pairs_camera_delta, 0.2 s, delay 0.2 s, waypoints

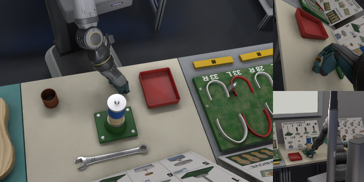R -62 -6 939, -9 47 88, 75 61 -26, 5, tips 14 27 90, 15 50 91, 5 37 53. Camera 824, 9 -47 -88

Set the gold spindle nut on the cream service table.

position x=+0 y=+0 z=+0 grip=-5 thumb thumb_x=+1 thumb_y=+1 thumb_z=+0 index index_x=+0 index_y=-2 index_z=-1 middle middle_x=+0 middle_y=+0 middle_z=+0
